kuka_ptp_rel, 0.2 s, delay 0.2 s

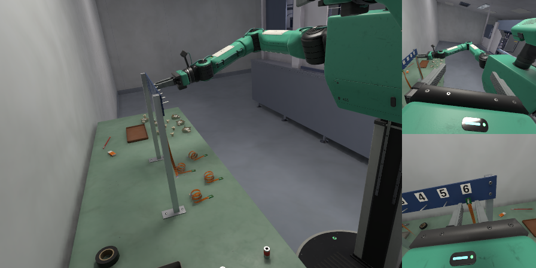R joints 69 96 -81 114 -7 -29 -80, 605 -592 366, 97 -18 -15, -18 -98 0, 30. L joints 65 29 -26 115 -46 70 -26, 398 48 610, -43 -90 -10, -90 44 -1, 110. Torso joints 704. Camera 915 474 596, -38 -84 -39, -89 45 -11

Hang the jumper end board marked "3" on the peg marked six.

R: PTP_REL {A1 2.88, A2 3.63, A3 -3.21, A4 3.71, A5 -1.50, A6 -0.27, A7 0.99}
L: PTP_REL {A1 0.08, A2 -0.08, A3 -0.07, A4 -0.18, A5 -0.02, A6 0.05, A7 -0.03}
